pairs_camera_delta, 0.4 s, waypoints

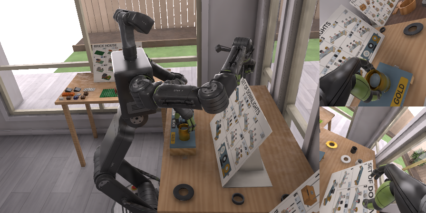R 376 -128 1249, 7 85 52, 47 -49 74, 65, tips 15 7 124, 24 87 125, 6 87 126, -10 40 66, -22 39 59. L 124 109 1360, 8 84 54, -78 -28 56, 54, tips 15 -12 125, 24 -83 125, 6 -81 125, -10 -40 66, -22 -39 59. Base. Camera 1752, -8 -85 -52

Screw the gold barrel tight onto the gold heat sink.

R: position x=+0 y=-1 z=+1 rotation rx=-0.1 ry=+0.0 rz=+0.0 grip=+1 thumb thumb_x=+0 thumb_y=+0 thumb_z=+0 index index_x=+0 index_y=+0 index_z=+0 middle middle_x=+0 middle_y=+0 middle_z=+0 little little_x=+0 little_y=+0 little_z=+0 | L: position x=+0 y=+0 z=+1 rotation rx=+0.5 ry=+3.9 rz=+2.4 grip=-18 thumb thumb_x=+1 thumb_y=-20 thumb_z=-3 index index_x=+0 index_y=+11 index_z=-1 middle middle_x=+0 middle_y=+9 middle_z=-3 ring ring_x=+0 ring_y=+0 ring_z=-3 little little_x=+1 little_y=+0 little_z=-3 | base forward=+0 left=+0 turn_left=+0.0
